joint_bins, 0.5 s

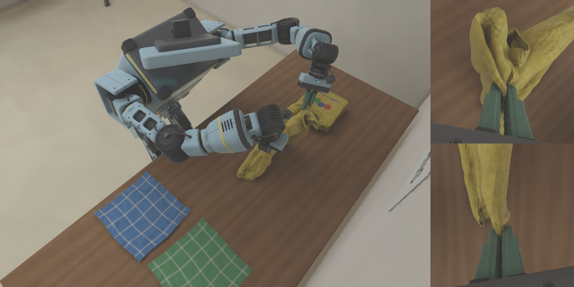R joints 132 11 -68 58 98 -105 -48, 606 -50 1043, -5 26 -96, 98 17 0, 3. L joints 140 48 -85 85 -66 81 -9, 595 216 1042, 19 -47 -86, -78 -60 16, 6. Torso joints 318. Base. Camera 879 -669 1903, -39 47 -79, 74 67 4

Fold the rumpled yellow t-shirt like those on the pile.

128 128 128 128 128 128 128 0 125 135 131 127 130 127 117 16 128 128 128 128
